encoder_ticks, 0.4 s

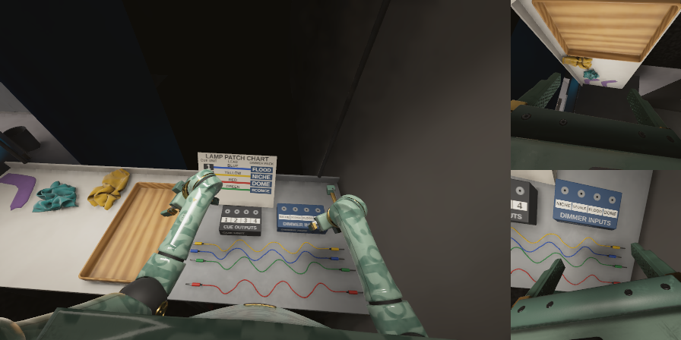R joints 5 7 -10 95 30 -95 17, 435 -232 306, 35 -5 -94, 35 -92 18, 110. L joints 16 -1 -13 85 -5 -118 -58, 451 314 377, 18 72 -68, -97 24 0, 110. Torso joints 708. Base. Head 4 47. Camera 90 5 945, 67 4 -74, 6 -100 0
2108,2126,1930,3134,2390,963,2244,110,2226,2037,1901,3010,1988,701,1388,110,708,0,0,2048,2089,2588

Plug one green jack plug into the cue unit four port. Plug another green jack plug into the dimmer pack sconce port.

2169,2106,1911,3072,2209,839,1833,110,2226,2037,1900,3009,1988,702,1389,110,708,0,0,2048,2089,2588
